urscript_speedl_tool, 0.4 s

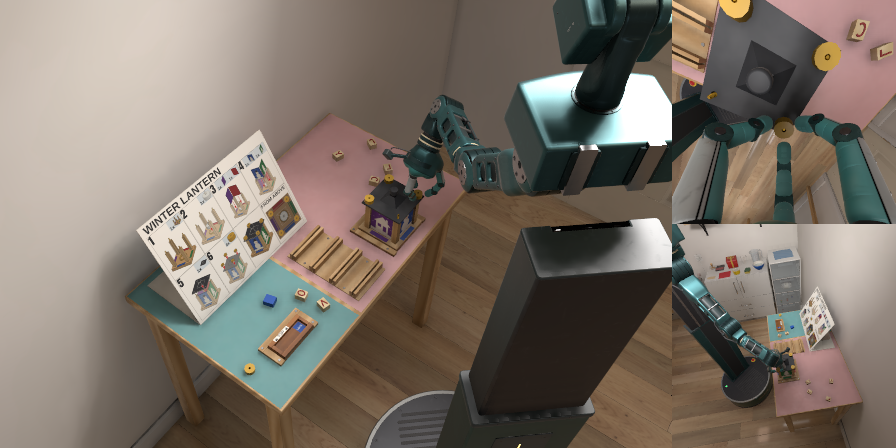R 234 1325 1187, -1 100 2, 64 -1 77, 31, tips 0 -24 152, 21 12 152, -21 12 152. Base. Camera 1469, 1 78 63, 100 -1 0

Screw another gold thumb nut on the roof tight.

speedl(in_tool([0.001, -0.002, -0.001, -0.01, 0.00, -2.15]), a=5)
rq_move(200)
set_thumb([0.000, 0.000, 0.000])
set_index([0.000, 0.000, 0.000])
set_middle([0.000, 0.000, 0.000])
set_base([0.000, 0.000, 0.000])
